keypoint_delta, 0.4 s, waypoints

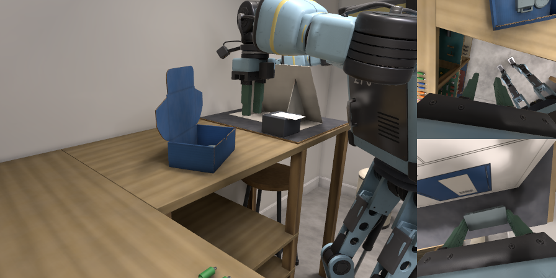R 338 317 1657, 0 100 0, -68 0 74, 81. L 106 152 734, -1 100 -1, 69 2 73, 34. Base. Camera 359, 0 30 96, 100 0 0

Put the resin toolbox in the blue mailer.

R511415495488500512511500487 L500500500 B500501499
